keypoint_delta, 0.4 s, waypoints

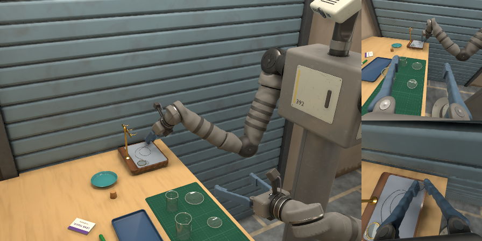R -142 734 1286, -51 74 43, 65 0 76, 14. L 168 601 775, -53 22 82, 84 7 53, 124. Camera 1581, 0 44 90, 100 0 0

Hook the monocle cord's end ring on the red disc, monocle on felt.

R540500494498498497499501496
